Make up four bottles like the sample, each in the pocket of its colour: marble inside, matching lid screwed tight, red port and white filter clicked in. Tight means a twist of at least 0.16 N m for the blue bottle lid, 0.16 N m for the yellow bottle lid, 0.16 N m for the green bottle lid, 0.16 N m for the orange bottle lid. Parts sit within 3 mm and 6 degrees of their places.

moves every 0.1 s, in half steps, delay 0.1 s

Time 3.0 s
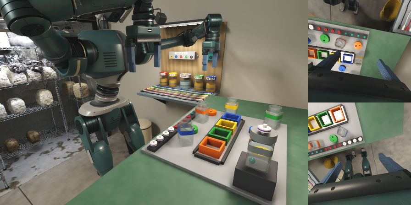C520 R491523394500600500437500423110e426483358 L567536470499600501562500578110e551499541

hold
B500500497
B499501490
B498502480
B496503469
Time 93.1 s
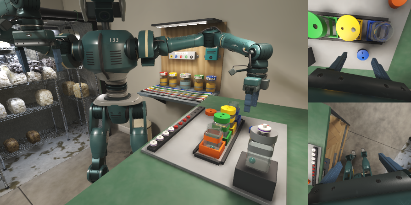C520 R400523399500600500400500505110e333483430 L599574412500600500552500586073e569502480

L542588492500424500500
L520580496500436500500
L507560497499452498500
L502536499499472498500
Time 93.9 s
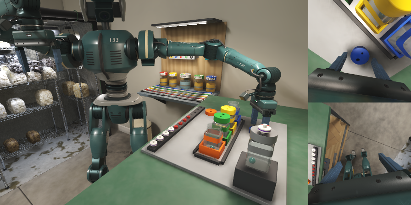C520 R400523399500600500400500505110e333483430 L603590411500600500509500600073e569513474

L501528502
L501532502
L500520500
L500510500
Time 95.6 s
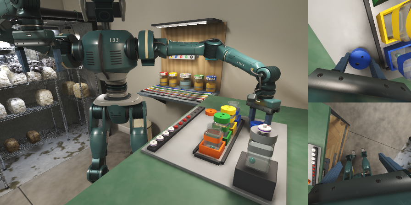C520 R400523399499600500400499505110e333483430 L603586412500600500448500585057e569511475

L500446500501382502500
L500446500501380502500
L500446500501380502500
L500446500500380500500
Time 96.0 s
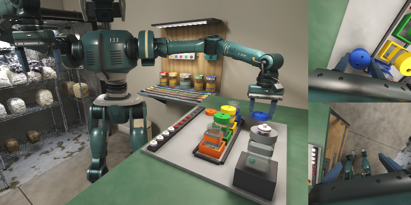C520 R400523399499600500400499505110e333483430 L603573412500600500400500506057e570507477

L499446503500380500500
L494448507501380502500e501488513
L486458518501380502500
L478472530501380502500
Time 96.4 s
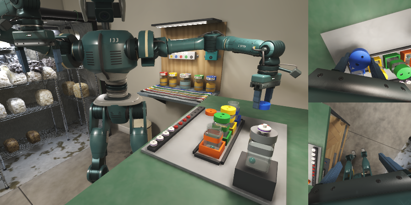C520 R400523399499600500400499505110e333483430 L602564413500600500423500437057e569502481

L471484541501380502500
L468494545501380502500
L468502545501380502500
L468506545501380502500e486456536
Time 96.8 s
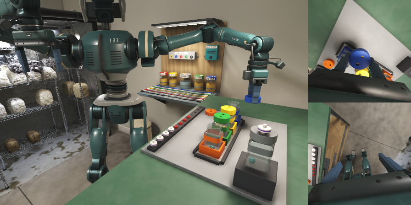C520 R400523399500600500400499505110e333483430 L595562423501600500508500400057e567490489

L468510545501380504500
L469512542501380502500
L471514541501386502500
L472512537501396502500
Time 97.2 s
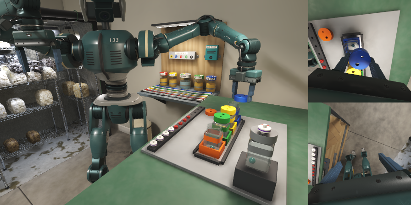C520 R400523399499600500400499505110e333483430 L589565431500600500573500432057e563481495

L479510530501418502500
L486508520501442502500
L493504509500470500500e496496506
L497502503500490500500
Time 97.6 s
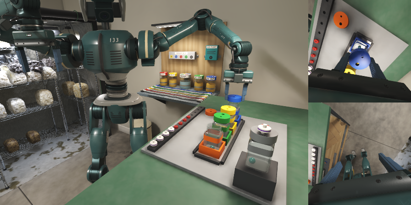C520 R400523399499600500400499505110e333483430 L586566436500600500595500470057e561476497

hold
hold
L501508497
L501516497
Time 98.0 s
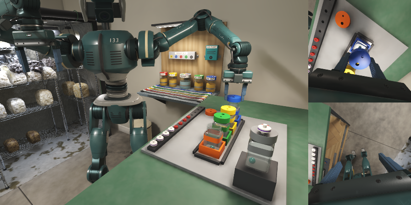C520 R400523399500600500400500505110e333483430 L586567435500600500596500470057e561477497

L501520497
L500516500
L500510500
hold
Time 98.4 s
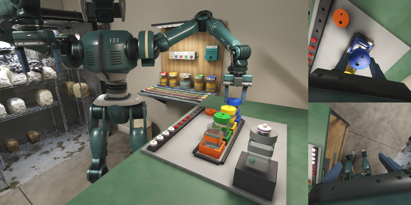C520 R400523399500600500400500505110e333483430 L586570435500600500596500470057e562478496

hold
hold
L500506500
L500512500500504500500
L500512500500534500500
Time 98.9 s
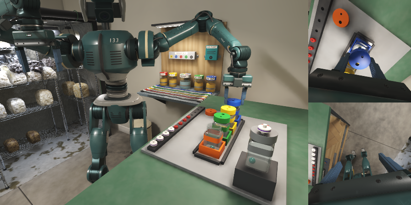C520 R400523399500600500400500505110e333483430 L586571435500600500595500467057e562479495

L501506502499570498500
L501506502499598498500
L501506502499614498500
L500506500499620498500
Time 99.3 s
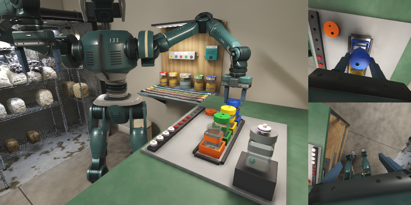C520 R400523399500600500400500505110e333483430 L586571435500600500551501414057e563481497

L500506500499624498500e505520513
L502506499497624499500
L502506499497624499500
L502506499497622499500
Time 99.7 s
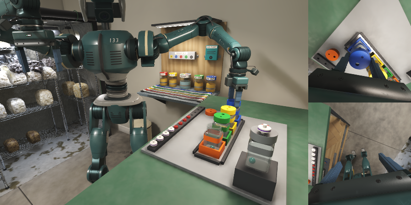C520 R400523399500600500400500505110e333483430 L586571436500600501477501403057e564484499

L501506497497624499500
L501506497497622499500e504518509
L499506498497624499500
L499506498498624501500
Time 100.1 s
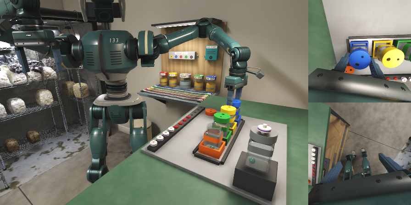C520 R400523399500600500400500505110e333483430 L586572436501600501407501464057e564487500

L499506498498624501500
L499506498498624501500
L499504498498624501500
L499504498500624500500e504516505
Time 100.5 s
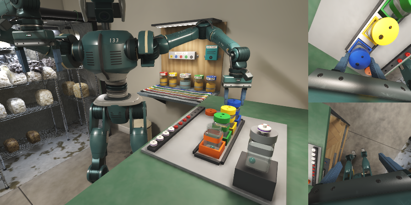C520 R400523399500600500400500505110e333483430 L586572435501600500408501540057e564488501

L499504498500622500500
L499504498500624500500
L497504499500624500500
L497504499500624500500e502514506
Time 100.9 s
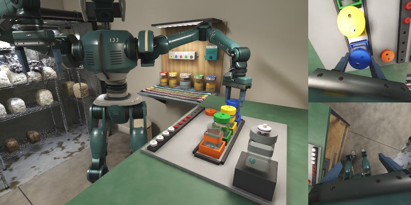C520 R400523399500600500400500505110e333483430 L586572435500600500471500596057e565490502

L497504499500624500500
L498504501500622500500
L498504501500620500500
L500504500500610500500
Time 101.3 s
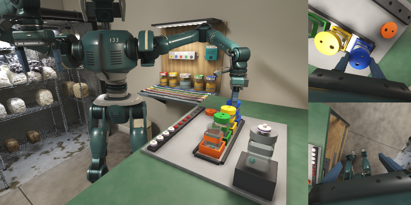C520 R400523399500600500400500505110e333483430 L586572435500600500562500579057e565492503

L500504500500592500500
L500504500500556500500
L500504500499522498500
hold
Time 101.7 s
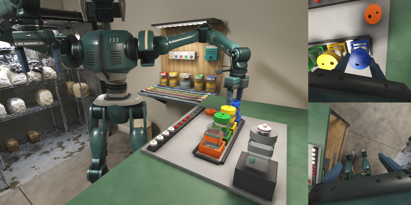C520 R400523399500600500400500505110e333483430 L586572435500600500584500554057e565492503

hold
L500504500500500500513
hold
hold
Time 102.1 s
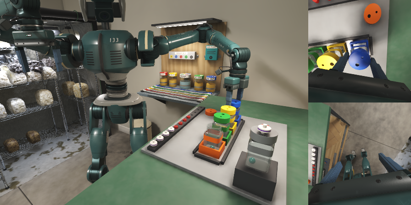C520 R401523399499600500400499505110e333483430 L586573435500600500584500554070e565492503

hold
L500498500500496500500
L500498500500468500500e500504504
L500500500500434500500
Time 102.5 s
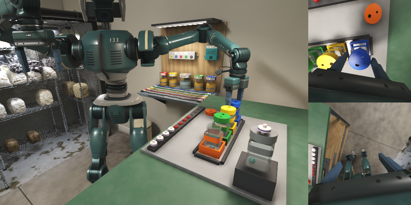C520 R400523399500600500400500505110e333483430 L586572435500600500579500561070e565493503

L500500500501406502500
L500500500501390502500
L500500500500384500500
L500500500500382500500e499498503
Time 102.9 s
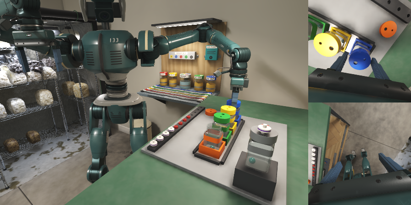C520 R400523399500600500400500505110e333483430 L586572435500600500507500600070e565491502

L500500500501382502500
L500500500501382502500
L500500500500382500500
L498500501500382500500
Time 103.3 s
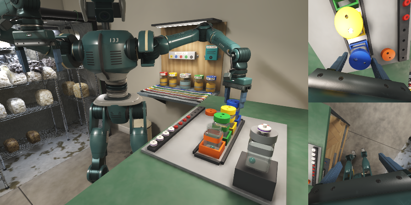C520 R400523399500600500400500505110e333483430 L586572435500600500430500572070e565490502

L500500500500384500500
L500500500499382503500e499494498
L500500500499382503500
L500500500501384502500
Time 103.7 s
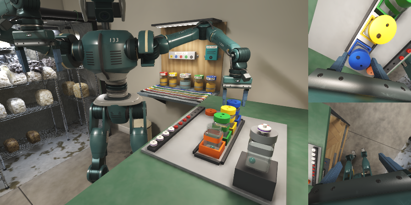C520 R401523399499600500400499505110e333482430 L586572435500600500400500496070e565488501

L500500500502384499500
L500500500500382500500e499494496
L500500500501384502500
L500500500501382502500
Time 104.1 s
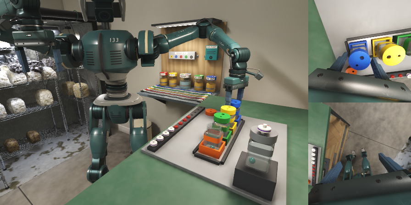C520 R400523399500600500400500505110e333483430 L586572435500600500428500430070e564486500

L500500500501382502500
L500500500500384500500
L500500500500396500500e499494496
L500500500500414500482
